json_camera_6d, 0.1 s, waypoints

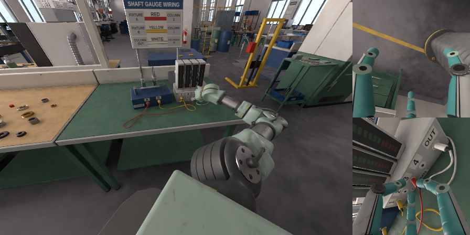R 145 -158 836, -14 -14 98, 9 98 15, 27, tips 0 -22 147, 18 11 147, -19 11 147. L -503 354 31, 0 77 64, 50 -56 66, 142, tips 0 82 147, 71 -41 147, -71 -41 147. Base. Head -60 40. Camera 490, 0 -77 -64
{"right": {"position": [0.145, -0.158, 0.836], "rotation": [0.986, -0.110, 0.129, 0.090, 0.984, 0.152], "gripper": 0.027, "thumb": [0.000, -0.022, 0.147], "index": [0.018, 0.011, 0.147], "middle": [-0.019, 0.011, 0.147]}, "left": {"position": [-0.503, 0.354, 0.031], "rotation": [-0.866, -0.322, 0.383, 0.501, -0.555, 0.664], "gripper": 0.142, "thumb": [0.000, 0.082, 0.147], "index": [0.071, -0.041, 0.147], "middle": [-0.071, -0.041, 0.147]}, "base": [0.000, 0.000, 0.000], "head": [-1.046, 0.698]}

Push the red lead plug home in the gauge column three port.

{"right": {"position": [0.153, -0.148, 0.790], "rotation": [0.984, -0.116, 0.135, 0.117, 0.993, 0.006], "gripper": 0.027, "thumb": [0.000, -0.022, 0.147], "index": [0.018, 0.011, 0.147], "middle": [-0.019, 0.010, 0.147]}, "left": {"position": [-0.504, 0.354, 0.032], "rotation": [-0.865, -0.323, 0.383, 0.501, -0.556, 0.663], "gripper": 0.142, "thumb": [0.000, 0.082, 0.147], "index": [0.071, -0.041, 0.147], "middle": [-0.071, -0.041, 0.147]}, "base": [0.000, 0.000, 0.000], "head": [-1.035, 0.696]}
